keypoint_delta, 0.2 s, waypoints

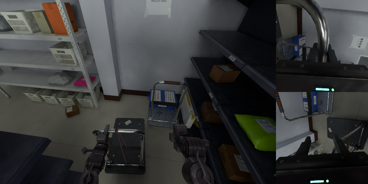R 188 545 312, 0 71 70, 0 70 -71, 60. L -187 618 377, 3 19 98, 0 -98 19, 23. Base. Head 0 40. Camera 1415, 0 65 76, 100 0 0

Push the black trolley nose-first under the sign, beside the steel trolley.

R499500499501499501501500502 L499501499496522497496477505 B510499502 E500498
